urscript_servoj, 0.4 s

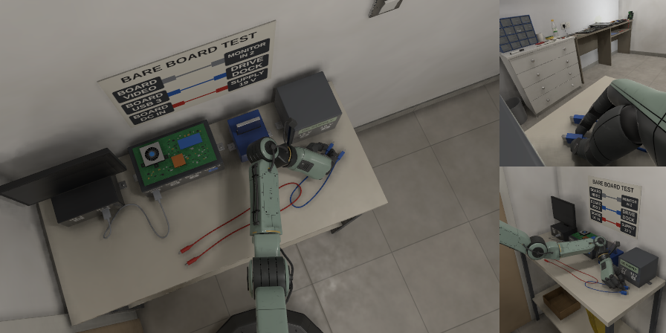R joints 14 43 44 -54 -88 150, 694 -369 18, 38 -57 -73, -84 -55 0, 0, tips 20 43 148, 22 68 150, 8 52 83, -13 49 74. Torso joints 605. Camera 354 -27 1418, 25 -7 -97, -28 -96 0
servoj([0.2496, 0.7473, 0.7718, -0.9452, -1.5420, 2.6150])
rq_move(255)
set_thumb([0.020, 0.043, 0.148])
set_index([0.022, 0.068, 0.150])
set_middle([0.008, 0.052, 0.083])
set_ring([-0.013, 0.049, 0.074])
set_torso([0.605])

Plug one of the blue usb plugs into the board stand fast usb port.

servoj([0.2490, 0.7372, 0.8116, -0.9406, -1.5572, 2.5947])
set_thumb([0.020, 0.049, 0.147])
set_index([0.023, 0.062, 0.148])
set_middle([0.008, 0.052, 0.079])
set_ring([-0.013, 0.050, 0.070])
